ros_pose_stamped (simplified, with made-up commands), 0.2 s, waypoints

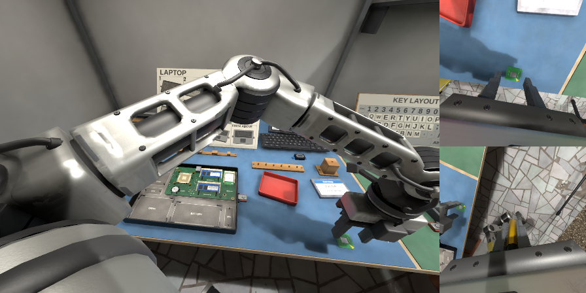R 290 -290 195, 0 0 -100, -39 -92 0, 16. L 413 -99 37, 0 0 -100, 44 -90 0, 48. Base. Head 36 39. Camera 109 50 423, 63 46 -63, 59 -81 0
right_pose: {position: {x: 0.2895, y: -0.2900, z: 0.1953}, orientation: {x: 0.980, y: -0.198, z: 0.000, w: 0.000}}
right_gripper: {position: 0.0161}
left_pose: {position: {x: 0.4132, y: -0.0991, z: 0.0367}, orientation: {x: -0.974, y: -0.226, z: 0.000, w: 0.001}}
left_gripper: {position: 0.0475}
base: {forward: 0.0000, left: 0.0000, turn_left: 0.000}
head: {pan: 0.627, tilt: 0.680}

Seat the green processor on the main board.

right_pose: {position: {x: 0.2892, y: -0.2910, z: 0.1958}, orientation: {x: 0.980, y: -0.198, z: -0.001, w: 0.000}}
right_gripper: {position: 0.0000}
left_pose: {position: {x: 0.4127, y: -0.1003, z: 0.0209}, orientation: {x: -0.974, y: -0.225, z: 0.000, w: 0.001}}
base: {forward: 0.0004, left: 0.0001, turn_left: 0.000}
